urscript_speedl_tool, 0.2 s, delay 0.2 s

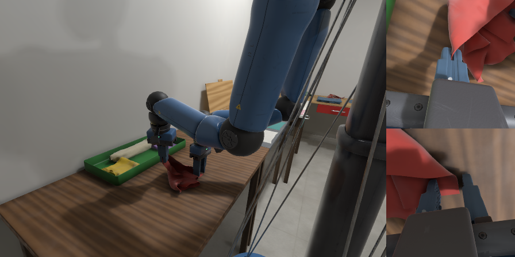R 45 441 749, -2 100 -3, 54 3 84, 32. L -95 356 692, 6 98 16, 97 -2 -26, 2. Base. Camera 456, 1 32 95, 100 -4 0

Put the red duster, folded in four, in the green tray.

speedl(in_tool([-0.003, 0.000, 0.005, 0.00, 0.00, 0.00]), a=5) # right
rq_move(167) # right
speedl(in_tool([0.000, 0.000, 0.000, 0.00, 0.00, 0.00]), a=5) # left
rq_move(245) # left
set_base([0.000, 0.000, 0.00])
